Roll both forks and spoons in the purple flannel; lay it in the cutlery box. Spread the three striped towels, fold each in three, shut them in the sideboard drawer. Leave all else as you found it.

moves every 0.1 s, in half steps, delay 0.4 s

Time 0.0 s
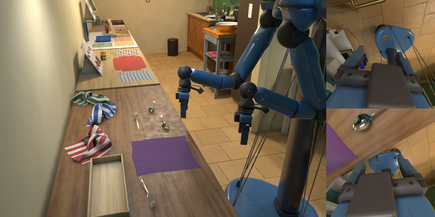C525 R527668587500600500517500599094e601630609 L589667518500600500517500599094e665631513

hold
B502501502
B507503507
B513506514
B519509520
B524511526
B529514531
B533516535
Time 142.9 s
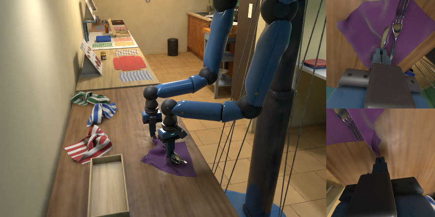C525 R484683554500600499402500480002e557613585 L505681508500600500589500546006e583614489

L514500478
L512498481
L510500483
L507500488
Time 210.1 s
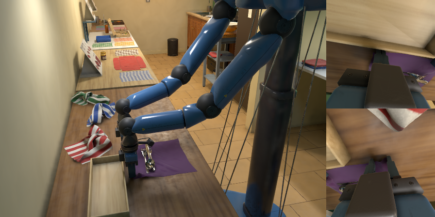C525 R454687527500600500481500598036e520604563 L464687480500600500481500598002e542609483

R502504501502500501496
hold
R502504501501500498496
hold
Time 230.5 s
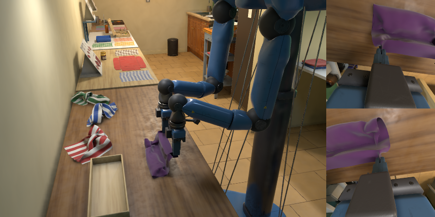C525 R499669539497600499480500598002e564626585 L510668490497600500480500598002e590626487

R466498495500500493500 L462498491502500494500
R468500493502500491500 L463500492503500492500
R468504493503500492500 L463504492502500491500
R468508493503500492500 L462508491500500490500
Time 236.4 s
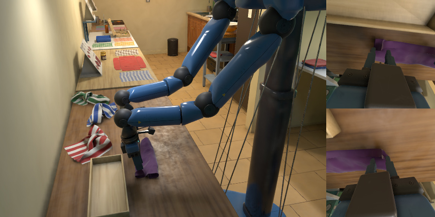C525 R465675533517598504467502594030e526609567 L473675481517598503495498600030e543610484

R502496514496464505500 L511496488502536504500
R505496514498466503500 L513496490502536504500
R505496514499464502500 L513498490500536503500
R508498513499464502500 L514498491502536501500
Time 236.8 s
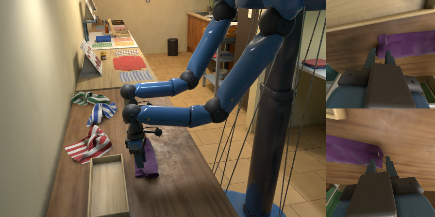C525 R465672536509600502446503584030e531613571 L476672478509600501518497598030e549614483

R506498512499464502500 L514498491502536501500
R506498512499464502500 L514498491500536503500
R508498513499464502500 L514498491500536503500
R508498513499464502500 L514498491500536503500
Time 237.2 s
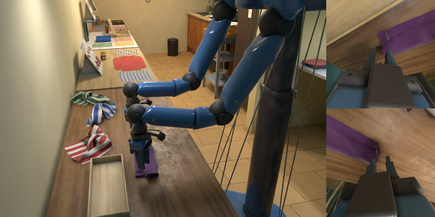C525 R466671540505600502422503563030e535616573 L479671475506600500548497588030e554617482

R509498512499464502500 L513496492500536503500
R510498513499464502500 L513498492502536501500
R510498513498464503500 L513500492502536501500
R509500512496464502500 L514498495500536503500
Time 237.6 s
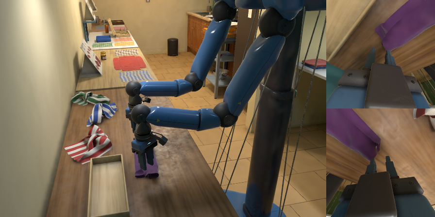C525 R468671542504600503409502542030e537617575 L481671474504600500568497573030e557618482

R512500511497464500500 L515498496500536503500
R512498511499466502500 L514500495500534503500
R510500510499468502500 L514500495500532503500
R510500507499472502500 L512500497502528501500
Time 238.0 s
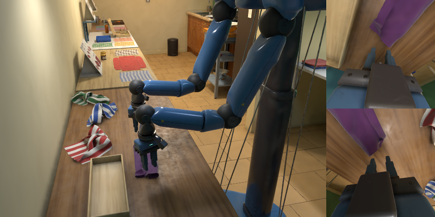C525 R470671545501600501401501514030e541619577 L484671472503600500586498551030e561620482

R506500505499482502500 L508500499502520501500
R505500504500490500500 L506500499500510500500
R502498501500494500500 L503500500500504500500
hold
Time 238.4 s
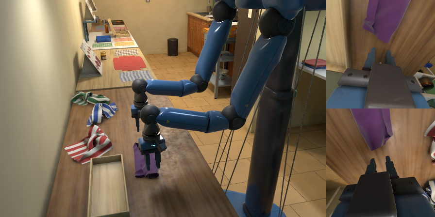C525 R472670547500600500401500488030e544621579 L487670471500600500596500527030e565622482

R500500500
hold
R500500500500500500528 L500500500500500500528
R502500497 L499502504
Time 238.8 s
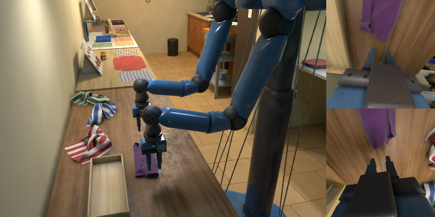C525 R473670548500600500402500481030e546621580 L488671471500600500598500520030e567622482

R503502492 L498504506
R504506485 L497508510
R506510479 L496514515
R506514479 L495520516
R504518481 L496522515
R505524484 L498524513
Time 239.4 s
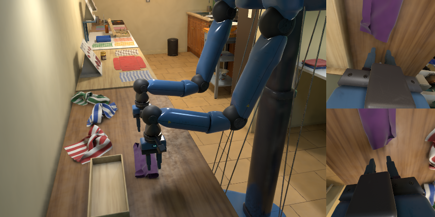C525 R473671547500600500402500481041e546622580 L488671471500600500598500520030e567622482

R504530488 L499528512
R502530491 L500528507
R500528493 L499526504
R501526496 L499522504
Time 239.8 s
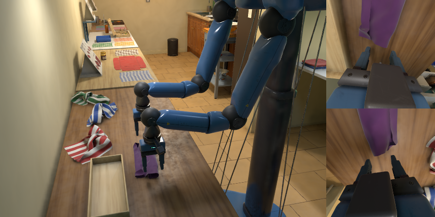C525 R474674543500600500402500481058e546621578 L487675475500600500598500520058e566622483

R502524497 L500520503
R501520498 L500516503
R501516498 L500512503
R500510500 L500508500
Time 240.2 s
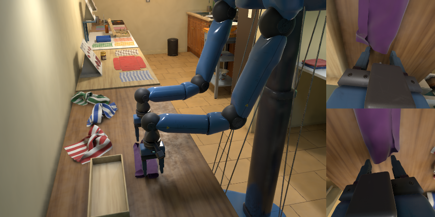C525 R474682540500600500402500481058e545621577 L487682477500600500598500520058e566622484

L500506500
R500500500
hold
hold
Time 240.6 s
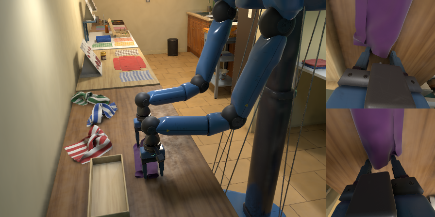C525 R475686540500600500402500481058e545621577 L487686477500600500598500520058e566622484

hold
R500500500500500500497 L500500500500500500497
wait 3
R502500501500500500497 L501498498500500500497
hold
